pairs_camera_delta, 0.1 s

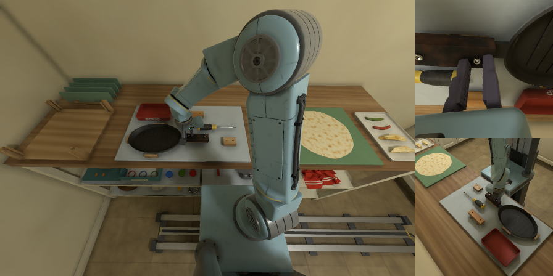R -95 -16 631, -1 55 83, -97 21 -14, 17. Camera 590, 0 -55 -83

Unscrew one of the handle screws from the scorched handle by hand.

position x=+1 y=-3 z=+2 rotation rx=-0.3 ry=+15.9 rz=+23.8
